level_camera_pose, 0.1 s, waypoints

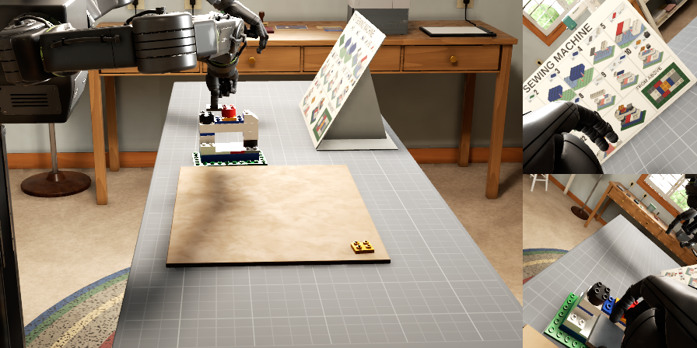R -97 423 1658, -6 100 2, -2 -2 100, 17, tips 14 18 91, 15 58 92, 5 38 53, -8 35 47, -19 35 43. L -33 362 2010, 0 100 0, -100 0 -6, 44, tips 13 -11 104, 20 -67 105, 5 -67 105, -9 -34 55, -18 -32 50. Base. Camera 565, 0 32 95, 100 0 0
R476606664494600502498498600017t500500500i500500500m500500500r500500500l500500500 L492591752500600500400500494044t500500500i500500500m500500500r500500500l500500500 B500500500

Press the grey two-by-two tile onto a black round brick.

R471604684494600503497496600002t500502498i501494498r500499501l500499500 Ll500500499
